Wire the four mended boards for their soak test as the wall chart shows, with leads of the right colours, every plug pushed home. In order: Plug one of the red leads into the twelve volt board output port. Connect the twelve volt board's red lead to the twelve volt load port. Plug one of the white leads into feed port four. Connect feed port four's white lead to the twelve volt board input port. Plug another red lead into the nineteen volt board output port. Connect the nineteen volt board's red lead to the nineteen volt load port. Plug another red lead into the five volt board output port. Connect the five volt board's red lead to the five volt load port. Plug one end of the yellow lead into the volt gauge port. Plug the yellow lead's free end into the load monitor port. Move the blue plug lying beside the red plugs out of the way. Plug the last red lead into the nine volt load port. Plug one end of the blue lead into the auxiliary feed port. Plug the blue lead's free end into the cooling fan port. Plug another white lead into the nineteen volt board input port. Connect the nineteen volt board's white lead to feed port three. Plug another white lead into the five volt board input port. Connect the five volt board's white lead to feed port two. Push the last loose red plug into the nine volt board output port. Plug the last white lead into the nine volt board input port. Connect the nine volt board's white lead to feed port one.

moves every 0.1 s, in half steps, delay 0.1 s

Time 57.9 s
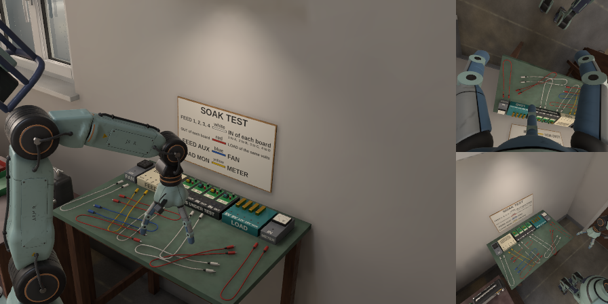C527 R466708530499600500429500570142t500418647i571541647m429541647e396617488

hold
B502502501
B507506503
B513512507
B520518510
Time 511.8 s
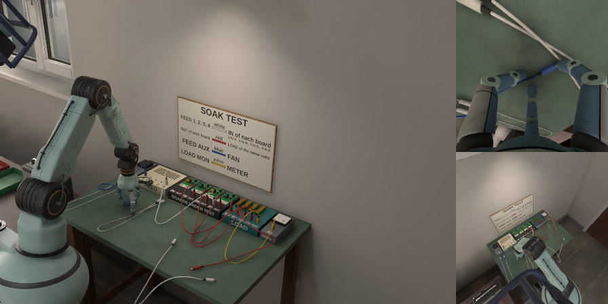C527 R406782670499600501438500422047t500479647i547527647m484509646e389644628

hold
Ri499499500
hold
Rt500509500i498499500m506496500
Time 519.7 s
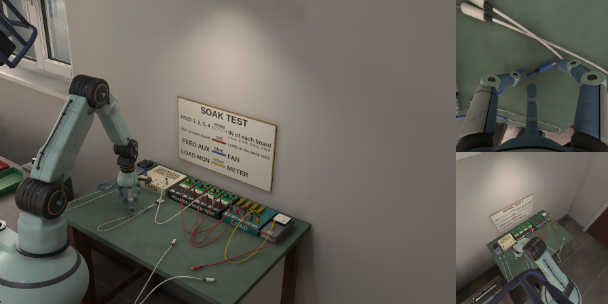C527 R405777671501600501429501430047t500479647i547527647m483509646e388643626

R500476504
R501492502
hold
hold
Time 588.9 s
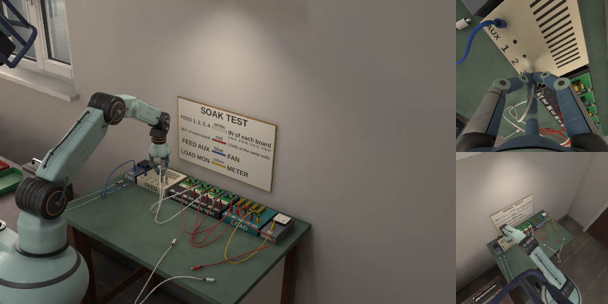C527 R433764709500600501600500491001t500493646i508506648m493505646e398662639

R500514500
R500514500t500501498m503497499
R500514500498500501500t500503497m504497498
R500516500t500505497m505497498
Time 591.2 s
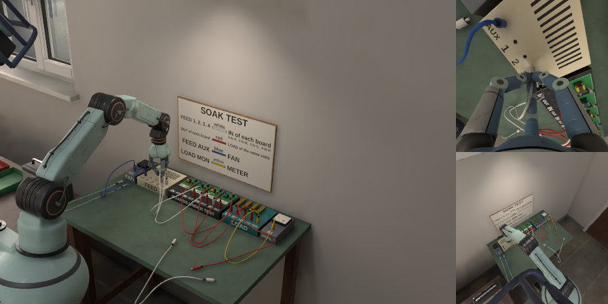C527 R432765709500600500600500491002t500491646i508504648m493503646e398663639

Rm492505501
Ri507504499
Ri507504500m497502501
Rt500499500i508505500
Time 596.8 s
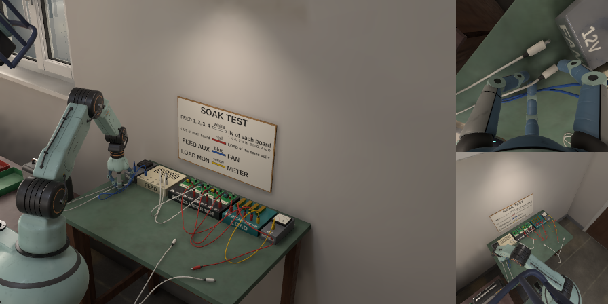C527 R386782708499600500597501475037t500488647i547528647m489506647e378660645

Ri500497501
Ri498498499
Ri497499498
Ri498502497
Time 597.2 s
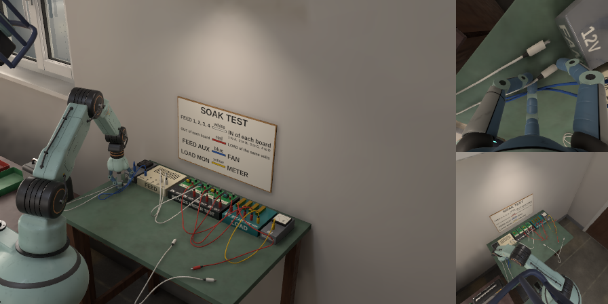C527 R386782708499600500597501475030t500493646i547525647m493505646e379660645

Ri499504497
Ri500505498
Ri501501501
hold
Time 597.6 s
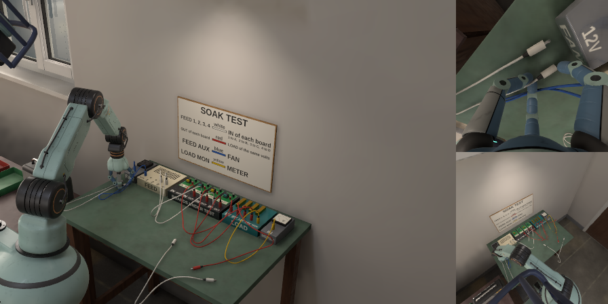C527 R386782707499600500597501475030t500493646i545529644m494504646e379660645

Ri501498502
hold
R500500500504500500500
R501500497518500505500
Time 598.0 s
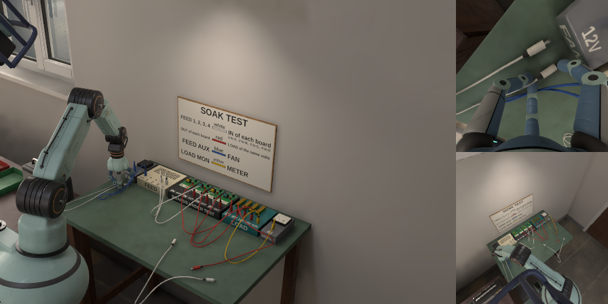C527 R386782708499600500597501475030t500493646i547527647m494504646e379660645

R502498495528498510500
R502496495535498507500
R500496496537498499500
R498496494535498491500
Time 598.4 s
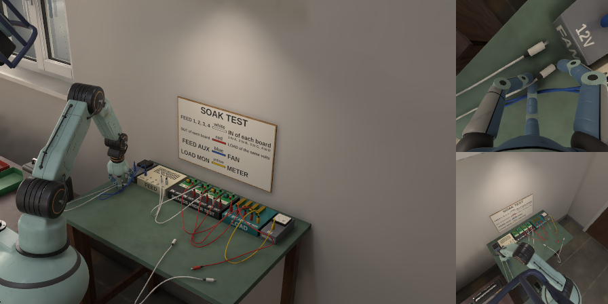C527 R386782707495597522597510477030t500493646i547527647m494504646e381655640

R494496496529498487500
R494496501523498488500
R501498497514500487500
R505502491509502485500
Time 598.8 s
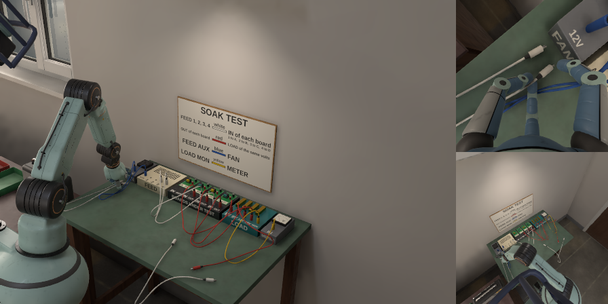C527 R386781707503591541598506481030t500493646i547527647m494504646e379650637

R502500495509502485500
R496498500512502482500
R492498501516502476500
R491500499516504471500t500501499
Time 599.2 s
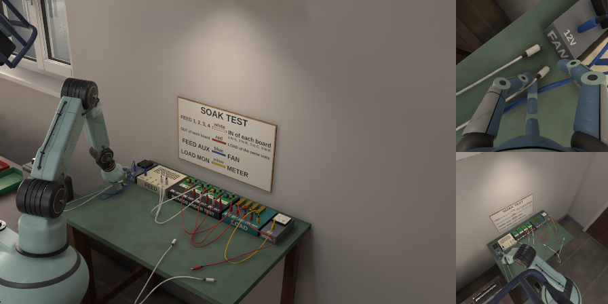C527 R386781707514586548598495479030t500493646i547527647m494505646e377649637

R495500498513508470500
R497500497509506481500
hold
hold
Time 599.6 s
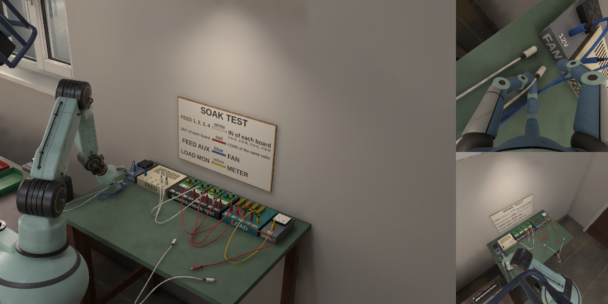C527 R386780707530578554595481475030t500493646i547527647m494505646e371651639

hold
R498500501503504492500
R497500499506506484500
R497502497507508480500
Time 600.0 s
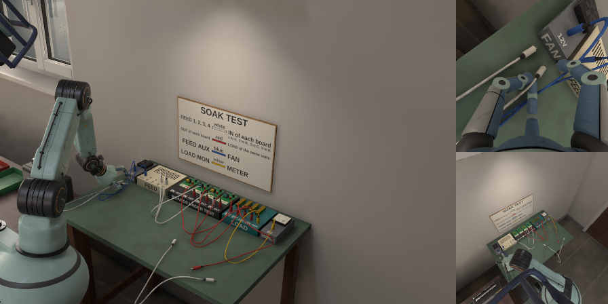C527 R386780707534576555594478473030t500493646i547527647m494505646e370651640

R497502499508508479500
R496502502509512476500
R496502500510514474500
R496502500507508482500
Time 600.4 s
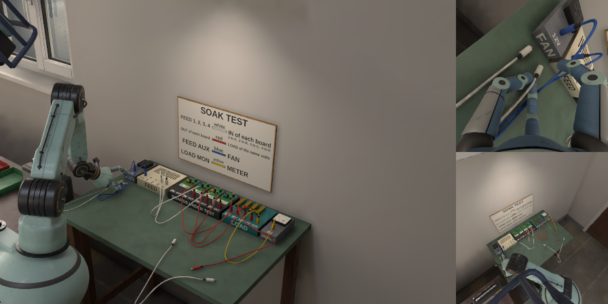C527 R386780707550566556586465464030t500493646i547527647m494505646e364656644

R497500499
hold
R500500500
hold
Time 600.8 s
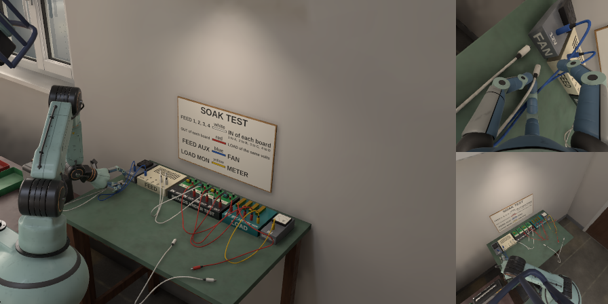C527 R385780706555562557584461462030t500493646i547527647m494505646e360659646

hold
hold
hold
hold
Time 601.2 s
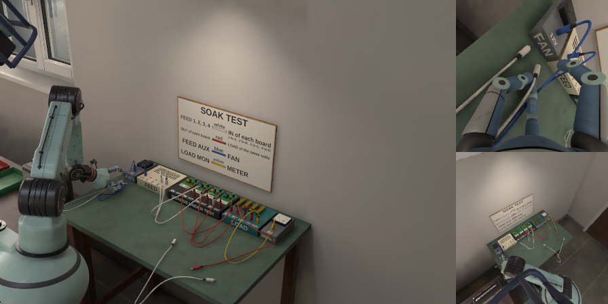C527 R385780706555562557584461462030t500493646i547527647m494505646e360659646

Ri489494500
Ri490494502
Ri494497503
Ri494496503
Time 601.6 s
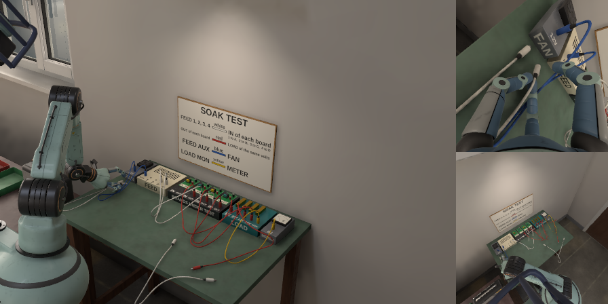C527 R385780706555562557584461462024t500493646i539522648m494505646e360659646

Ri493496502
Ri491495501
Ri490494500
Ri490494499
